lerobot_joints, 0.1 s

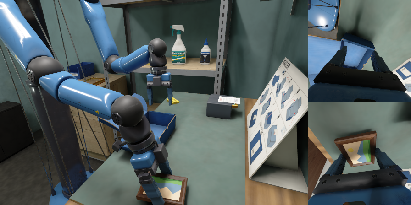R joints 2 36 49 6 -66 -19, 708 -216 924, 33 9 -94, -26 97 0, 89. L joints -11 15 98 6 -108 -60, 529 107 1006, 8 -11 -99, 95 30 5, 74. Torso joints 808. Base. Camera 897 -537 1320, -49 78 -39, 86 51 -5
{"right_j1.pos": 2.1, "right_j2.pos": 35.8, "right_j3.pos": 49.3, "right_j4.pos": 6.4, "right_j5.pos": -66.3, "right_j6.pos": -18.6, "right_grip.pos": 95, "left_j1.pos": -11.0, "left_j2.pos": 15.5, "left_j3.pos": 98.5, "left_j4.pos": 5.7, "left_j5.pos": -107.9, "left_j6.pos": -59.6, "left_grip.pos": 79, "t1.pos": 807.7, "forward.pos": 0.0, "left.pos": 0.0, "turn_left.pos": 0.0}

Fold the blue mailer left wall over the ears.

{"right_j1.pos": 2.0, "right_j2.pos": 36.3, "right_j3.pos": 45.4, "right_j4.pos": 6.2, "right_j5.pos": -62.6, "right_j6.pos": -18.5, "right_grip.pos": 89, "left_j1.pos": -14.0, "left_j2.pos": 17.5, "left_j3.pos": 92.8, "left_j4.pos": 6.4, "left_j5.pos": -105.9, "left_j6.pos": -66.0, "left_grip.pos": 79, "t1.pos": 807.7, "forward.pos": 0.0, "left.pos": -0.1, "turn_left.pos": 0.0}
